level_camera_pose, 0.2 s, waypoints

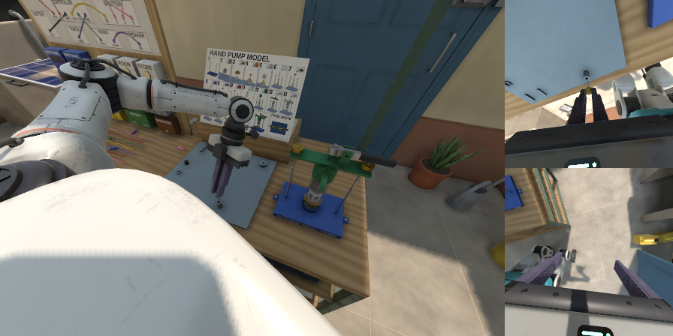R 459 184 -159, 0 100 0, 71 0 -70, 128. L -111 451 340, -30 88 -36, 76 0 -65, 13. Base. Head 45 46. Camera 552, 0 71 70, 100 0 0
R615546210500600500571500430128 L472613335470588464576500435013 B500500500 E500500

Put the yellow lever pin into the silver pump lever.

L478604333473591469577501436000
